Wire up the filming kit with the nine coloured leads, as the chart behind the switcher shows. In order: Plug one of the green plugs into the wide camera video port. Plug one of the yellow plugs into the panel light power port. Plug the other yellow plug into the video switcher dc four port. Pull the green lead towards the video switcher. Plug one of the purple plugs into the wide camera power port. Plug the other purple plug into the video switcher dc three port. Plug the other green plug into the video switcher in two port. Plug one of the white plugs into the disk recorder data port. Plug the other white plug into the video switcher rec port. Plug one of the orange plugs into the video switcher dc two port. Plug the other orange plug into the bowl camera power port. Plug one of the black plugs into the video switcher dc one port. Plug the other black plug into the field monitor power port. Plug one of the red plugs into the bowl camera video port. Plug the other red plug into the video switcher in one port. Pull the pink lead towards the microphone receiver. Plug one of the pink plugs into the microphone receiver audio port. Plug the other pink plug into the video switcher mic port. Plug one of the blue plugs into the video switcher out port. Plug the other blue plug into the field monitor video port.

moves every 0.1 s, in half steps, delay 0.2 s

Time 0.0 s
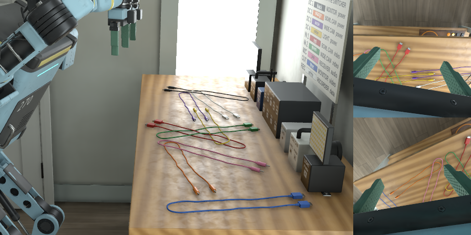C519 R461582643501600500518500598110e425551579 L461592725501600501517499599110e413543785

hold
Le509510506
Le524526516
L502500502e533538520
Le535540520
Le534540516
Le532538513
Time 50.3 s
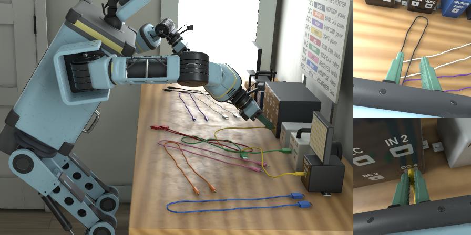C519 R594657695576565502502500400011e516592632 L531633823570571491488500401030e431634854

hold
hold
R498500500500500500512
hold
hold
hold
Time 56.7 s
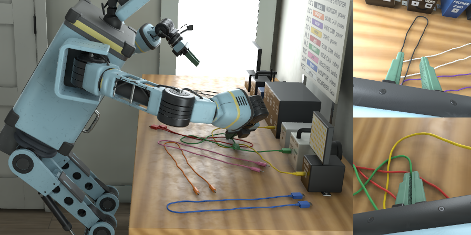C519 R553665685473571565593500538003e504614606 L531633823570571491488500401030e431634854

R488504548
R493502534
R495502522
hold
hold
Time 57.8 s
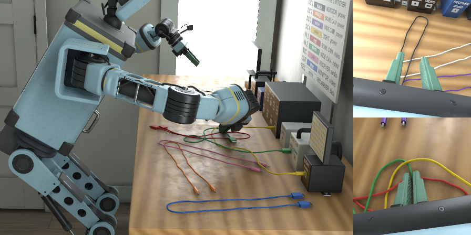C519 R550665699473571565593500538012e508614612 L531633823570571491488500401030e431634854

R500498500500500500503
R500488500
R502474498500500500535
R502456492
R505444486
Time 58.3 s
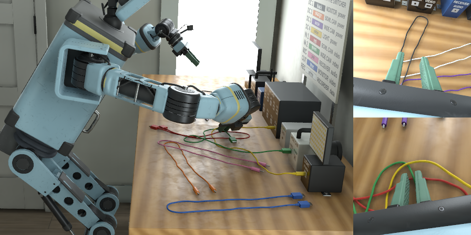C519 R550663699473571566593500538026e508613612 L531633823570571491488500401030e431634854

R509438478
R513438471
R513448469e496470490
R511460474
R507472480
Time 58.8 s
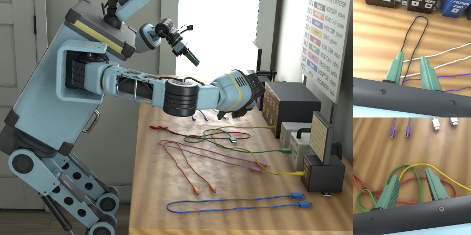C519 R552648694474571566593500538047e507607609 L531633823570571491488500401030e431634854

R505482486
R502490494
hold
hold
R500500500
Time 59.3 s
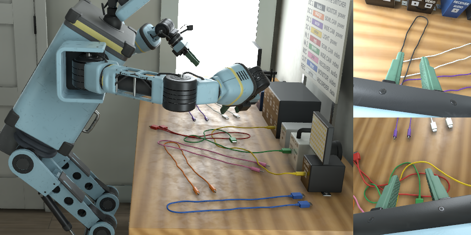C519 R553643690473571566593500538047e506603608 L531633823570571491488500401030e431634854

R500500498500500500483 L500500496500502500508
R499494488500508500500 L499502482500508500500
R495488474500520500500 L498504460500518500500
R494480454500532500500 L497504434500532500500
R491474438500544502500 L496506412500542500500
R489472421500554502500 L495504388500552498500
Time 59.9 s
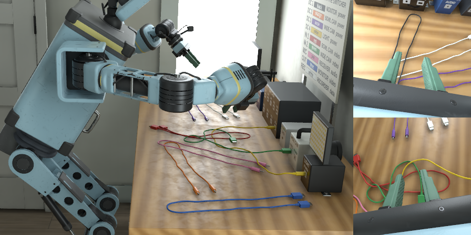C519 R553641686480571568596500529030e504602604 L531634817569571485478500402038e431634854

R488474411500562500500 L491502374500560498500e550486500
R486484403500566500500 L486500365500564500500e573512485
R484492397500570500500 L480500359500566500500e591536468
R484498395500572502500 L476502361500564500500e600548452
R485498391500572502500 L472508363500564500500
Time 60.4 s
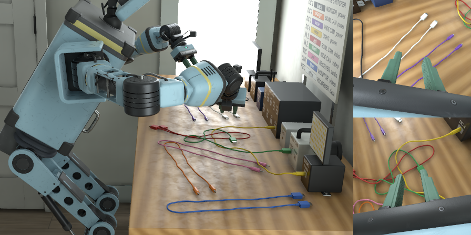C519 R549635660523571567595500468030e475598578 L528635782549571450429500430038e448633852

R483494389500572500500 L475518375498560500500
R483494391500572500500 L480528395498550498500
R482490397500568502500 L485538419500538498500
R484488407500558502500 L490540444500528500500
R487490423500550500500 L495536466500518500500
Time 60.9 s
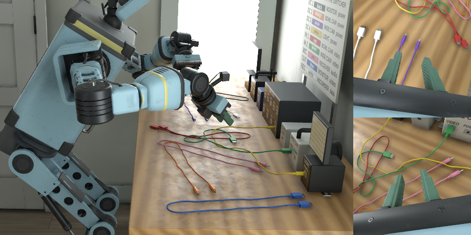C519 R545633631559571539555500416030e447601569 L522641752520571432404500472038e469645837

R489494437500540500500 L497530484500508500500
R492494454500530502500 L498518494
R493496470500520502500
R497498484498510500500
hold
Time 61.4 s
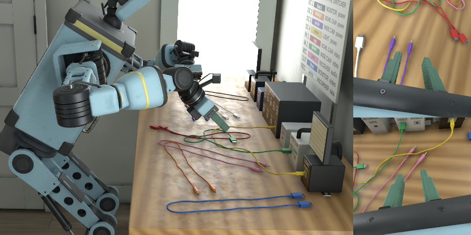C519 R542631616568571518525501403030e439602568 L521648747514571431402500481038e470648834

hold
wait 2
L502512488500502500488
L507524472498504500500
L512540454498506500500
L514550447500506500500
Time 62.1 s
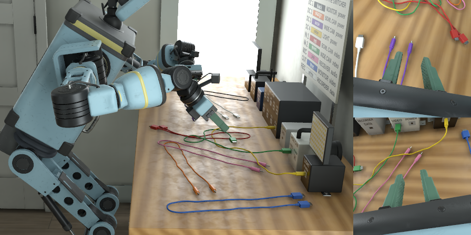C519 R541631615569571516523500403030e438602568 L522648746513571431402500481028e470649833

L510554452500504500500
L502502502500500500500
hold
hold
hold
